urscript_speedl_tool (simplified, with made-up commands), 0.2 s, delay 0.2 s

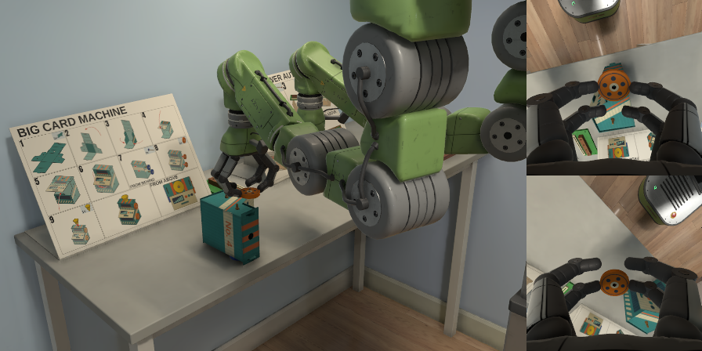R 101 470 1235, 1 100 1, -2 1 -100, 28, tips 18 -23 130, 18 21 129, -18 27 130, -18 -27 130. L -50 461 1069, 0 100 -2, -87 -1 -50, 38, tips 19 26 131, 18 -28 131, -18 -18 129, -18 19 129. Base. Camera 1426, -1 37 93, 100 3 0

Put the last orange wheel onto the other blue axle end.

right: speedl(in_tool([-0.010, 0.058, 0.004, 0.00, 0.00, 0.00]), a=5)
right: rq_move(199)
right: set_thumb([0.000, 0.000, 0.000])
right: set_index([0.000, 0.000, 0.000])
right: set_middle([0.000, 0.000, 0.000])
right: set_ring([0.000, 0.000, 0.000])
left: speedl(in_tool([-0.202, 0.017, -0.043, 0.03, -0.03, 0.18]), a=5)
left: rq_move(209)
left: set_thumb([0.000, 0.000, 0.000])
left: set_index([0.000, 0.000, 0.000])
left: set_middle([0.000, 0.000, 0.000])
left: set_ring([0.000, 0.000, 0.000])
set_base([0.000, 0.000, 0.00])
